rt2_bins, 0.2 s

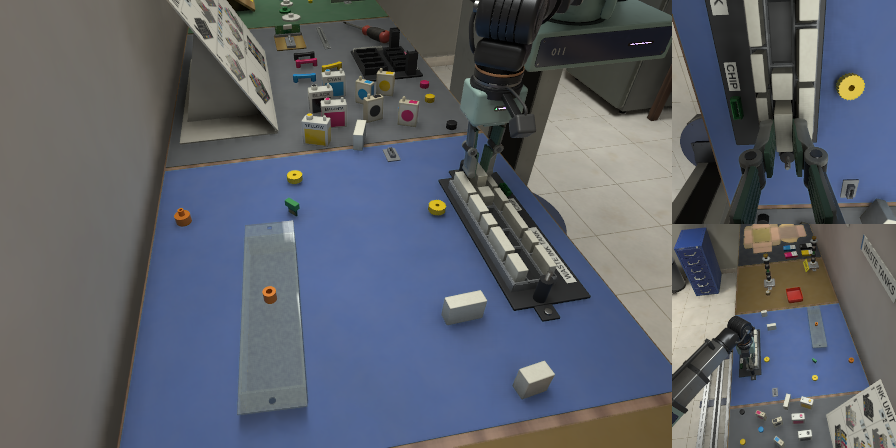R 536 -420 61, 0 0 -100, 0 -100 0, 15. Base. Camera 1093 -734 480, -74 11 -66, 17 98 -2

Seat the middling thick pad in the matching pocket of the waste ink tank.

0 128 128 125 128 128 128 186 128 128 128
